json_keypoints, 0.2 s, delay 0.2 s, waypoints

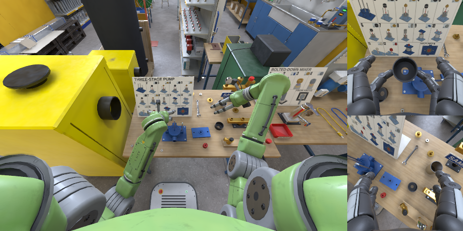R 529 -280 265, 41 29 -87, 58 -81 0, 126, tips 18 -74 147, 18 74 147, -18 74 147, -18 -74 147. L 494 69 212, 72 0 -70, 0 -100 -1, 126, tips 18 74 146, 18 -72 146, -18 -34 147, -18 34 147. Base. Head 0 55. Camera 104 -1 756, 57 0 -82, 0 -100 0
{"right": {"points": [480.5, -315.0, 368.7, 487.1, -220.8, 264.7, 571.8, -339.8, 264.9], "thumb": [18.4, -73.9, 146.6], "index": [18.4, 73.8, 146.7], "middle": [-18.4, 73.8, 146.7], "ring": [-18.4, -73.8, 146.7]}, "left": {"points": [408.2, 69.1, 295.9, 494.2, -3.8, 212.1, 494.6, 142.3, 212.8], "thumb": [18.4, 74.1, 145.6], "index": [18.4, -72.0, 145.6], "middle": [-18.4, -33.7, 146.7], "ring": [-18.4, 33.8, 146.8]}, "base": [0.0, 0.0, 0.000], "head": [0.001, 0.959]}

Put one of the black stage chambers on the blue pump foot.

{"right": {"points": [481.2, -314.9, 368.4, 487.8, -220.6, 264.4, 572.5, -339.6, 264.6], "thumb": [18.4, -73.8, 146.7], "index": [18.4, 73.6, 146.7], "middle": [-18.4, 73.6, 146.7], "ring": [-18.4, -73.6, 146.7]}, "left": {"points": [391.9, -1.5, 309.8, 476.6, -74.7, 225.1, 476.9, 71.2, 225.0], "thumb": [18.4, 74.3, 145.5], "index": [18.4, -72.0, 145.7], "middle": [-18.4, -24.6, 145.4], "ring": [-18.4, 24.6, 145.5]}, "base": [0.4, -0.3, 0.000], "head": [-0.004, 0.956]}
